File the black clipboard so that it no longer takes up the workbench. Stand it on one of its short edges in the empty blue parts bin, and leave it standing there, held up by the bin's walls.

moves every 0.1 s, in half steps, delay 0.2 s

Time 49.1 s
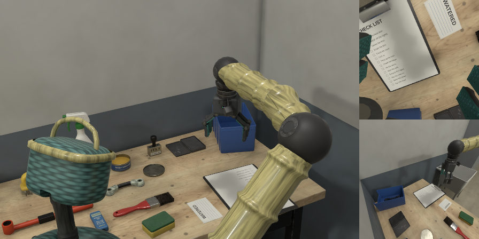C526 R535686591500600500405500532112e567625475

hold
R508500496500496500500
R522504489500492500500
R541510479500486500500
R555516473500480500500
R563526468500474500500e553536465
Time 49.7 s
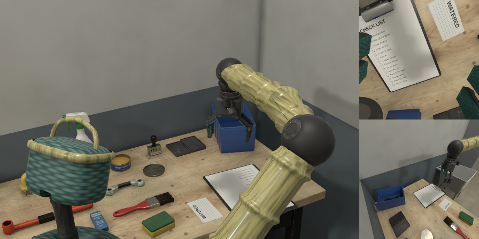C526 R540687588500600500404500527112e570627472

R571540466500470500500e561546464
R573554466500470500500e559548464
R565562468500470498500e555548467
R555570473500470498500e549550471
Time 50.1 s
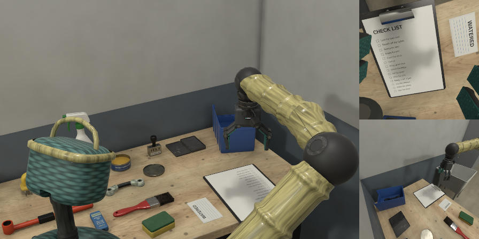C526 R555696581499600500400499505112e583636464

R549578477500472500500e545550477
R541586481500476500500e540548483
R532588485500476498500e536544489
R522592487500478498500e532544495
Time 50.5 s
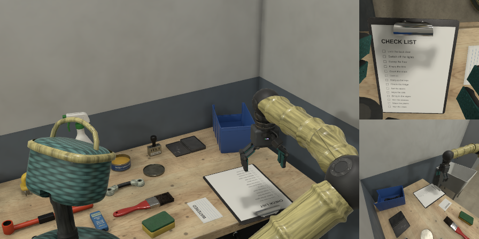C526 R567715576500600500402500482112e593647459

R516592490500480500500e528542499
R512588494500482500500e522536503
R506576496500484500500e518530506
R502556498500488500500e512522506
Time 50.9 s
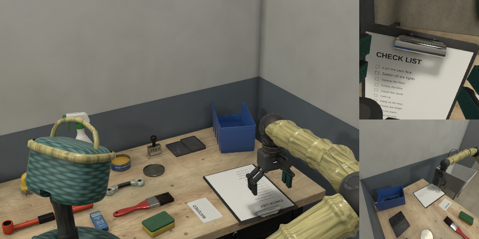C526 R571733574500600500405500469112e599656458

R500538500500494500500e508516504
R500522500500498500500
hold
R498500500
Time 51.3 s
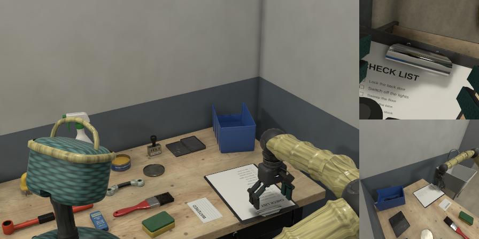C526 R571742574500600500407500463112e601660460

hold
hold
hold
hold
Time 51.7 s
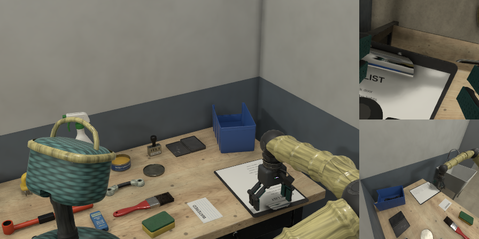C526 R571743574500600500407500463112e601660460

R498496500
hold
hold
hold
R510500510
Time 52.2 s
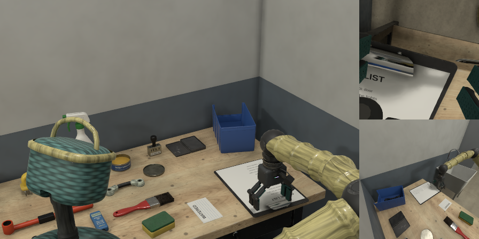C526 R571742574500600500407500463112e601660460

R521502523
R529506531500498500500
R533510533
R529520531
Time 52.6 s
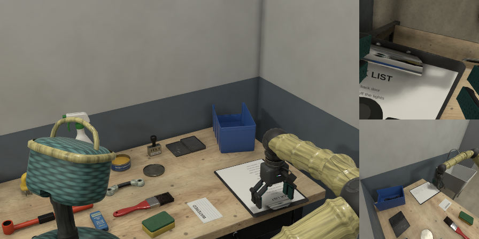C526 R576743579499600500407499462112e600660463

R521528525e503516524
R512530514
R506526504
R500518500
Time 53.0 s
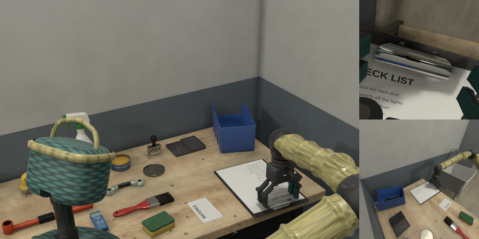C526 R580748583499600500407499462112e601663468

R498508500
R498502500
hold
R500500500500500500460
